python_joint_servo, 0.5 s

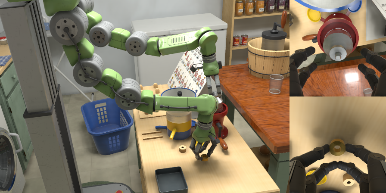R joints 5 13 24 45 151 103 -59, 541 -225 37, -4 6 -100, -93 -37 1, 25, tips 18 -21 146, 18 20 146, -18 5 141, -18 -6 142. L joints -22 37 26 39 142 112 61, 657 -28 235, 17 -4 -98, 25 97 0, 88, tips 18 52 146, 18 -52 147, -18 -52 147, -18 52 147. Torso joints 770. Base. Camera 222 -1206 856, 8 88 -46, 99 -13 -7
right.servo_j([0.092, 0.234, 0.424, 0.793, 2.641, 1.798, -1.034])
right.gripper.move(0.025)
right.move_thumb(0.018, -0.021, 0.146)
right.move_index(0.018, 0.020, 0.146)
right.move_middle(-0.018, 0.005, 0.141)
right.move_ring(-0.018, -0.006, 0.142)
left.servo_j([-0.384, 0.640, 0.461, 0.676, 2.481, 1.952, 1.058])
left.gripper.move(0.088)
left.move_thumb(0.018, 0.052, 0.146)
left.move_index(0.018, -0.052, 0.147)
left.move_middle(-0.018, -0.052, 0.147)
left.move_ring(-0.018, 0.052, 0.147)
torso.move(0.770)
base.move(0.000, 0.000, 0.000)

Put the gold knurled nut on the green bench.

right.servo_j([0.092, 0.272, 0.355, 0.758, 2.686, 1.693, -0.962])
right.gripper.move(0.028)
right.move_thumb(0.018, -0.022, 0.146)
right.move_index(0.018, 0.022, 0.146)
right.move_middle(-0.018, 0.006, 0.141)
right.move_ring(-0.018, -0.009, 0.142)
left.servo_j([-0.382, 0.641, 0.458, 0.676, 2.484, 1.948, 1.060])
